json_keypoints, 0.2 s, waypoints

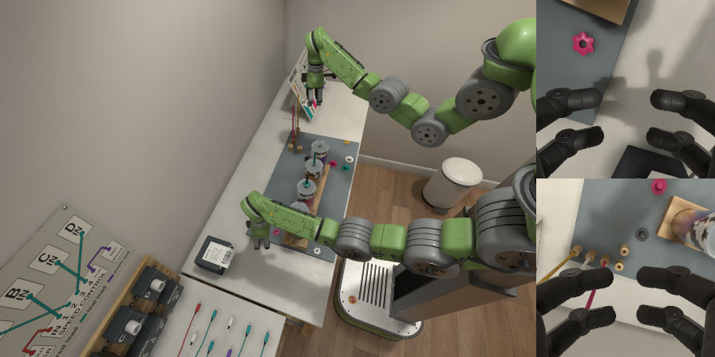R 566 -401 342, 0 0 -100, -35 94 0, 17, tips 18 -16 130, 18 16 131, -18 17 131, -18 -17 130. L 607 164 107, 0 0 -100, -34 94 0, 36, tips 18 26 131, 18 -26 131, -18 -26 131, -18 26 131. Base. Camera 388 485 1022, 27 -53 -81, -93 -34 -8
{"right": {"points": [566.0, -401.1, 462.0, 572.2, -418.4, 342.0, 559.2, -383.9, 342.0], "thumb": [18.5, -16.5, 130.4], "index": [18.4, 16.4, 130.6], "middle": [-18.4, 16.6, 130.8], "ring": [-18.4, -16.6, 130.2]}, "left": {"points": [607.6, 163.5, 227.0, 597.7, 190.1, 107.1, 616.8, 137.4, 106.9], "thumb": [18.4, 26.1, 130.8], "index": [18.4, -25.9, 130.6], "middle": [-18.4, -25.9, 130.5], "ring": [-18.4, 25.9, 130.6]}, "base": [0.0, 0.0, 0.000]}

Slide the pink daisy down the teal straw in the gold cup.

{"right": {"points": [566.1, -401.3, 462.0, 572.2, -418.5, 341.9, 559.2, -383.9, 342.0], "thumb": [18.5, -16.4, 130.4], "index": [18.4, 16.6, 130.1], "middle": [-18.4, 17.0, 130.3], "ring": [-18.4, -16.6, 130.1]}, "left": {"points": [606.0, 143.6, 203.1, 604.6, 170.7, 82.9, 608.4, 114.9, 83.3], "thumb": [18.4, 25.5, 130.4], "index": [18.4, -25.7, 130.8], "middle": [-18.4, -25.7, 130.7], "ring": [-18.4, 25.7, 130.8]}, "base": [-0.1, 0.1, 0.000]}
